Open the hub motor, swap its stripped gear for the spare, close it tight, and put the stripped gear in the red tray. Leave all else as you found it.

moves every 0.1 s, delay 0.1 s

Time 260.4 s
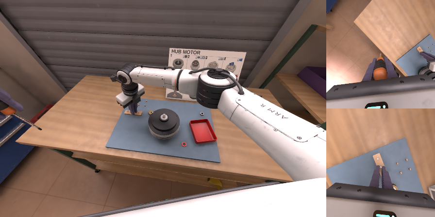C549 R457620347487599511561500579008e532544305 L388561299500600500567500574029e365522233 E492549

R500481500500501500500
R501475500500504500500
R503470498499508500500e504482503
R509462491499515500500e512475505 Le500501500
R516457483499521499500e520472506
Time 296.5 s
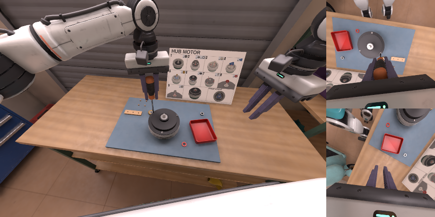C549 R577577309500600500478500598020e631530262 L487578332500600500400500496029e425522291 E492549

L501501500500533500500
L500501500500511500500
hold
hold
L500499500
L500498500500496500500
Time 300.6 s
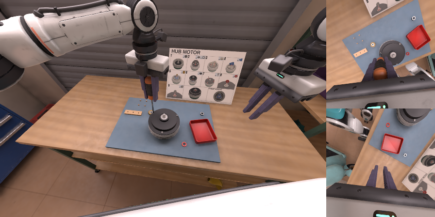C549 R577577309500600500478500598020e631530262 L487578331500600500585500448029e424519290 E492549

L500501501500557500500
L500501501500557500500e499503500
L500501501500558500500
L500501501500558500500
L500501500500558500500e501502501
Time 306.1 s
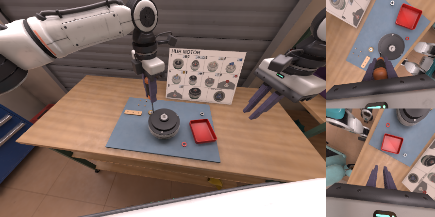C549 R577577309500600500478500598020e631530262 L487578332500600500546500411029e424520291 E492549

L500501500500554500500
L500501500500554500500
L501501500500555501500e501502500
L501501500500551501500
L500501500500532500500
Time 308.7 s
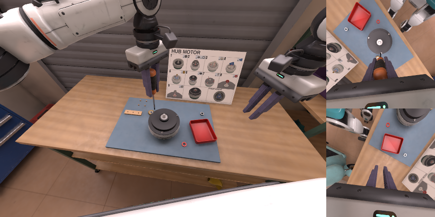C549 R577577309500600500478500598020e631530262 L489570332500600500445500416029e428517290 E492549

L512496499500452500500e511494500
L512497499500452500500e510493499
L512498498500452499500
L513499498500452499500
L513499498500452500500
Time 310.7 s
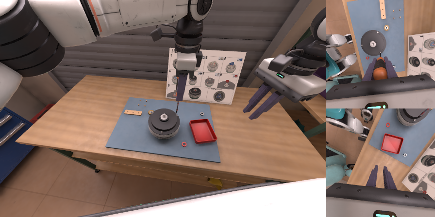C549 R577577309500600500478500598020e631530262 L515573328500600500504500600029e451508288 E492549

hold
L500499500500499500500
hold
L500500500
hold
hold
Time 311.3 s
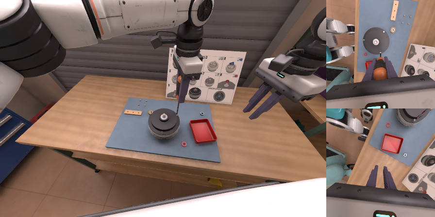C549 R577576309500600500478500598020e631530262 L516575328500600500484500599029e452508288 E492549

hold
L500501500
L500503500
L500504500
L500504500
L500504500
L500503500
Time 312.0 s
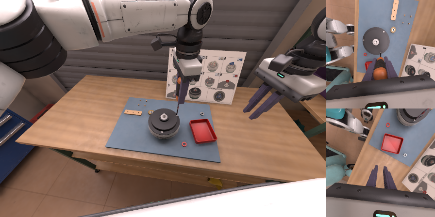C549 R577576309500600500478500598020e631530262 L516576328500600500484500599029e451509288 E492549

hold
hold
L500502500500524501500
L500502500500549501500
L499502500500557500500e498504502
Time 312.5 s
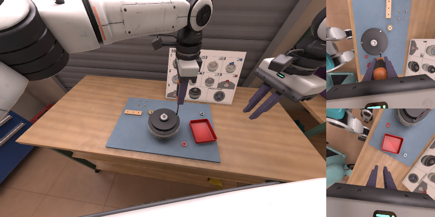C549 R577576309500600500478500598020e631530262 L516577328500600500509500600029e451510289 E492549

L499501500500557500500
L500501500500558501500
L500501500500558501500
L499501500500557500500e498504502
L499501500500557500500
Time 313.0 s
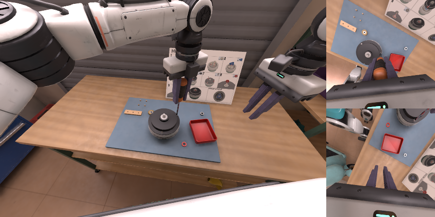C549 R577577309499600500478500598020e631530262 L515577328500600500593500536029e451514290 E492549

L499501500500557500500
L499501500500557501500e500505501
L499501501500557501500
L499501501500554500500
L500501501500533500500
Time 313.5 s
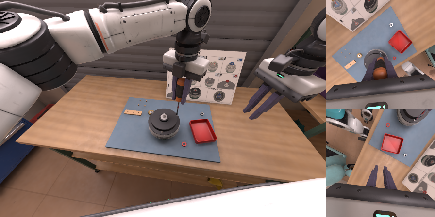C549 R577577309500600500478500598020e631530262 L515577328500600500575500434029e450516291 E492549

L500501500500511500500e501498500
hold
hold
L500501500500524500500
L500501501500549500500
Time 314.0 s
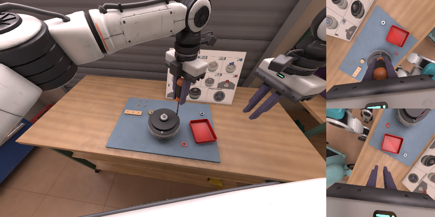C549 R577577309500600500478500598020e631530262 L515577328500600500557500418029e450517291 E492549

L500501501500556500500e500503501
L500501501500557500500
L500501501500557500500
L500501501500557500500e502503501
L501501501500557500500
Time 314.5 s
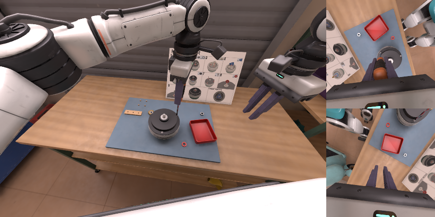C549 R577577309500600500478500598020e631530262 L515578328500600500454500411029e450519291 E492549

L501501500501558500500
L501501500501558500500e500503501
L501501501500557500500
L501501500500557501500e502502500
L501501500500553501500
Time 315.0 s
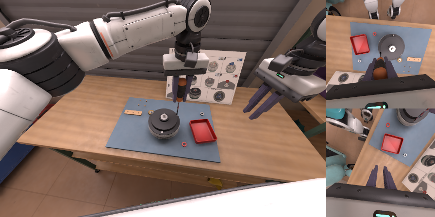C549 R577577309500600500478500598020e631530262 L515577328500600500400500501029e450521292 E492549

L500501500500533500500
L499501500500511500500
L499501500500502500500
hold
hold
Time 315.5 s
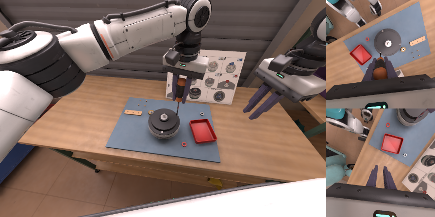C549 R577577309500600500478500598020e631530262 L515577328500600500409500541029e450521292 E492549

L500499500
L500498500500495500500
L500498500500475500500e500495499
L499498500500454500500
L499499500500444500500
L499500500500442500500e499496499
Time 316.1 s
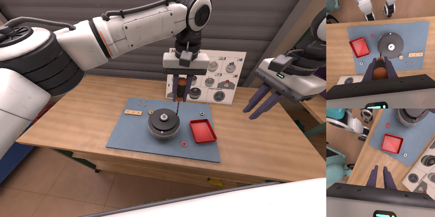C549 R577577309500600500478500598020e631530262 L515577328500600500400500494029e450520292 E492549

L499500500500443500500
L500499500500443500500
L500500499500442500500e499496499
L500500499500442500500
L499499499500443500500
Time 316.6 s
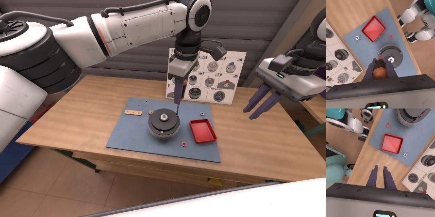C549 R577577309499600500478500598020e631530262 L515577328500600500461500408029e450519291 E492549

L500500499500443499500e498495499
L500500499500442499500
L500499500500442500500
L500499500500442500500
L501500499500442500500e500495498
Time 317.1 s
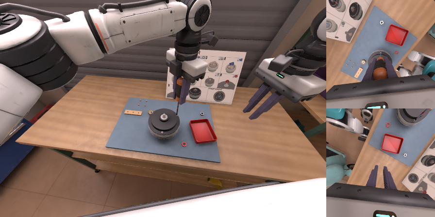C549 R577577309500600500478500598020e631530262 L515577328500600500565500424029e450517291 E492549

L501500499500443499500
L501500500500443499500e499494498
L501500500500442499500
L501499500499442500500
L501499500500442500500e502494498
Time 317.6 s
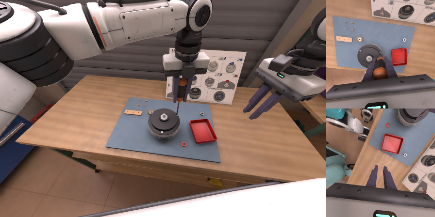C549 R577576309500600500478500598020e631530262 L516577328500600500594500535029e451514290 E492549

L500500500500442500500
L500501501500443499500e500494498
L501501501500447499500
L500501500500467500500
L500502500500493500500
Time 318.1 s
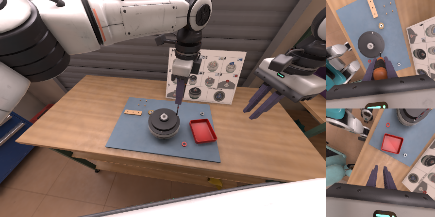C549 R577576309500600500478500598020e631530262 L516577328500600500529500596029e451511289 E492549

L500502500500523500500
L500501499500546500500e499504502
L499501499500556500500
L499501500500558500500
L499501500500558501500e499505501
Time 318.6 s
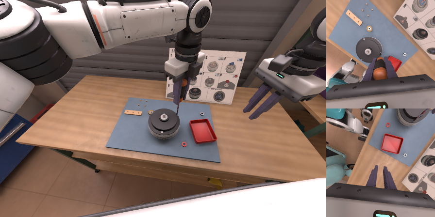C549 R577577309500600500478500598020e631530262 L516577328500600500581500558029e450513290 E492549

L499501500500558501500
L499501500500557500500
L499501501500557500500e498504501
L499501501500558500500
L500501501500558501500
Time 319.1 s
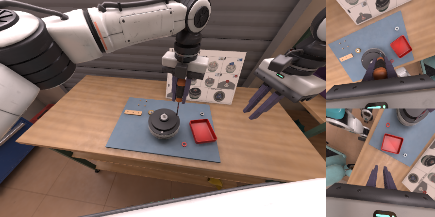C549 R577577309500600500478500598020e631530262 L515577328500600500588500453029e450516291 E492549

L500501501500558501500e501503500
L500501501500557500500
L500501501500557500500
L500501501500558500500e499502500
L500501501500558500500
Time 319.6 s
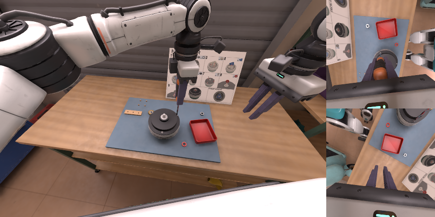C549 R577577309500600500478500598020e631530262 L515577328500600500497500400029e450518291 E492549

L500501501500558500500
L500501500500558500500
L501501500500558500500e500502500
L501501500500558500500
L501501500500557500500
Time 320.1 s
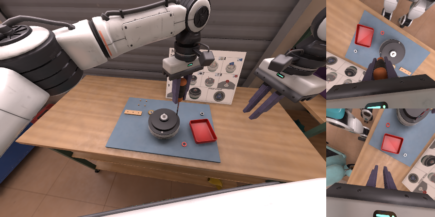C549 R577577309500600500478500598020e631530262 L515577328500600500409500459029e450520291 E492549

L501501500500557500500e500501500
L501501500500554500500
L500501500500534500500
L500501500
hold
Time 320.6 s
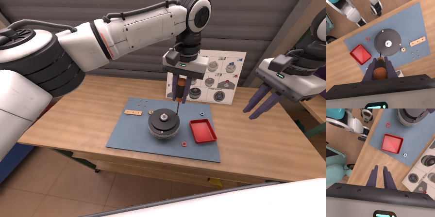C549 R577577309500600500478500598020e631530262 L515578328500600500409500541029e450521292 E492549

hold
L500499500
L500498500500496500500
L500498500500475500500
L499498500500453500500e499495499
L499499500500444500500
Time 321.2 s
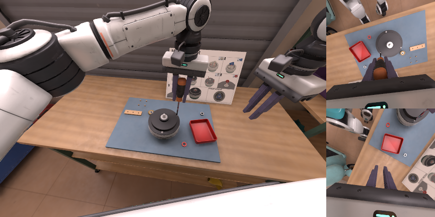C549 R577577309500600500478500598020e631530262 L515577328500600500401500516029e450521292 E492549

L499500500500443500500
L500500500500443500500
L500500500500442500500e500495499
L500500499500442500500
L499499499500442500500
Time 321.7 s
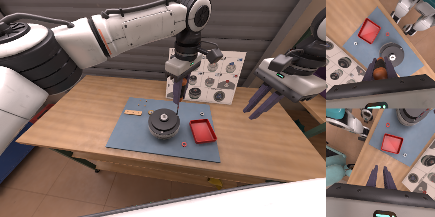C549 R577577309500600500478500598020e631530262 L515577328500600500442500419029e450519291 E492549

L499500499500442500500e499496499
L500500499500443500500
L500499499500443500500
L500500499500442500500e499494498
L501500499500442499500
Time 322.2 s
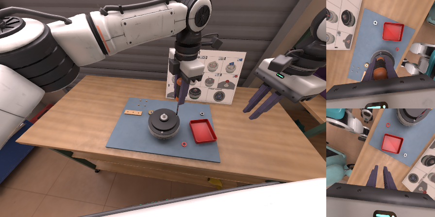C549 R577577309500600500478500598020e631530262 L515577328499600500547500412029e450518291 E492549

L501499500500442499500
L500499500500442500500
L500500500500443500500e501494498
L501500500500443499500
L501500500500442499500
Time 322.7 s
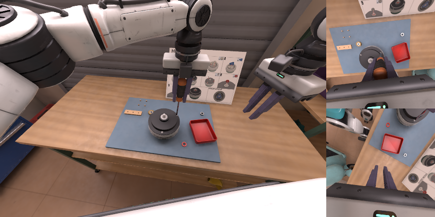C549 R577576309500600500478500598020e631530262 L515577328500600500600500502029e450515290 E492549

L501500500500442500500e502493498
L501499500500442500500
L501500501500443500500
L500501500500447499500e501495499
L500502500500467500500
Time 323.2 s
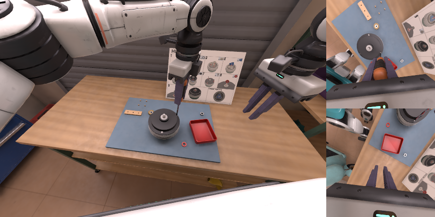C549 R577577309500600500478500598020e631530262 L516577328500600500543500590029e451512290 E492549

L500502500500492500500
L500502500500523500500
L499501500500547500500
L499501499500556500500e498505502
L499501500500558500500
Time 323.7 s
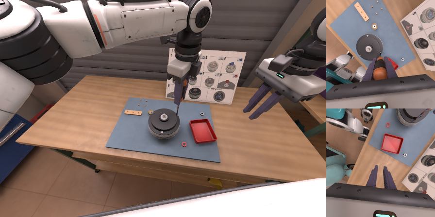C549 R577577309500600500478500598020e631530262 L516578328500600500566500575029e451513290 E492549

L499501500500558501500
L499501500500558501500e500504501
L499501500500558500500
L499501500500558500500
L499501501500558501500e500504501
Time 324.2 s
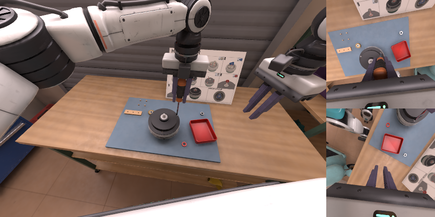C549 R577576309499600500478500598020e631530262 L515577327500600500596500473029e450515291 E492549

L500501501500557501500
L500501501500557500500
L500501501500558500500e501503501
L500501501500558500500
L500501501500558500500
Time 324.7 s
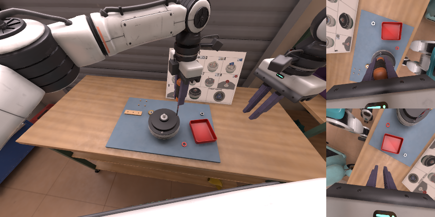C549 R577577309500600500478500598020e631530262 L515578328500600500519500402029e450518291 E492549

L500501501500558500500e499503500
L500501501500558500500
L501501500501558500500
L501501500501557500500e500502501
L501501500500557500500
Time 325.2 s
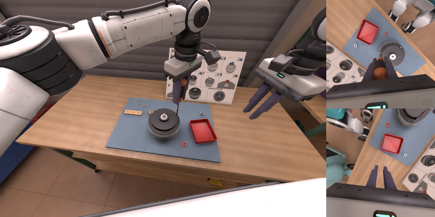C549 R577576309500600500478500598020e631530262 L515578328500600500420500439029e450520291 E492549

L501501500500558500500
L501501500500558501500e502502500
L501501500500554501500
L500501500500533500500
L500501500500511500500
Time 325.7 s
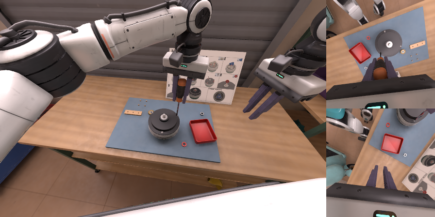C549 R577577309500600500478500598020e631530262 L516578328500600500407500537029e451521292 E492549

L500501500500502500500
hold
hold
L500499500
L500498500500495500500
L500498500500475500500e500496499
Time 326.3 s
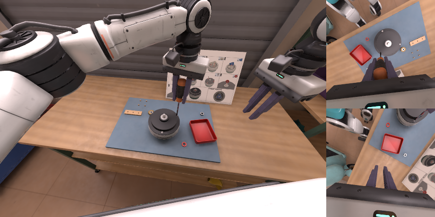C549 R577577309500600500478500598020e631530262 L516578328500600500409500540029e450521292 E492549

L499498500500453500500
L499499500500444500500
L499500501500443500500e499496499
L499500500500442500500
L500499499500442500500
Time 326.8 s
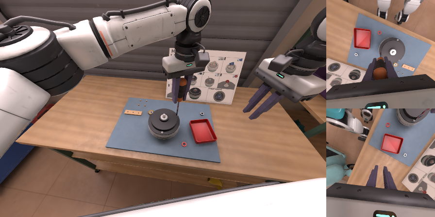C549 R577577309500600500478500598020e631530262 L515577328500600500418500442029e450520291 E492549

L500500499500443500500e500496499
L500500499500443500500
L499499499500442500500
L500499499500442499500e497495499
L500500500500442499500
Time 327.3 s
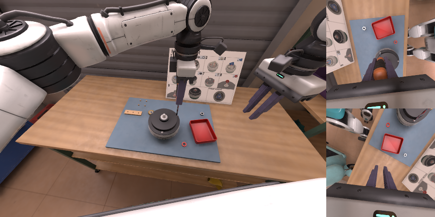C549 R577577309500600500478500598020e631530262 L515577328500600500504500400029e450518291 E492549

L500500500500442500500
L500500499500443500500e501496499
L501500499500443500500
L501499500500442499500e501494499
L501499500500442499500
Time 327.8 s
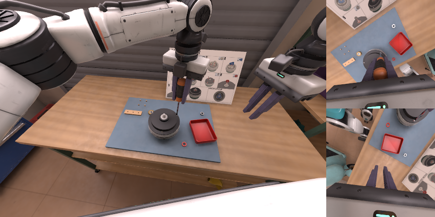C549 R577576309500600500478500598020e631530262 L515577327500600500591500459029e450516291 E492549

L500500500500442500500
L500501500499442500500e501495498
L501500500500443499500
L501499500501443500500
L500500500500442500500e502494498
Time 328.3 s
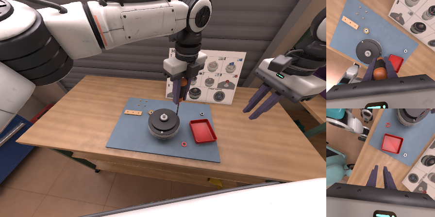C549 R577577309500600500478500598020e631530262 L516577328500600500577500564029e450513290 E492549

L500501500500446499500
L500502500500467500500
L500502500500493500500
L500501500500523500500
L500501500500547501500e500505501
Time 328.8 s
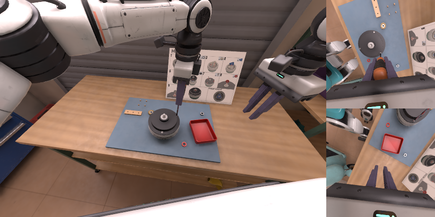C549 R577577309500600500478500598020e631530262 L516578328500600500540500592029e450512290 E492549

L500501500500556501500
L499501500500557500500e499504502
L499501500500558500500
L499501500500558500500
L499501500500558500500e499505502
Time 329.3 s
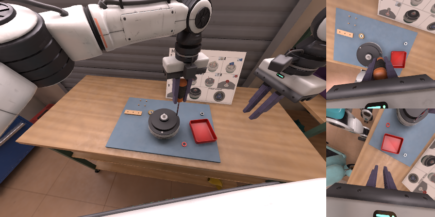C549 R577577309500600500478500598020e631530262 L515578327500600500600500506029e450515290 E492549

L499501501500558500500
L500501501500557501500
L500501501500557501500e500504500
L500501501500558500500
L499501501500558500500e499503501
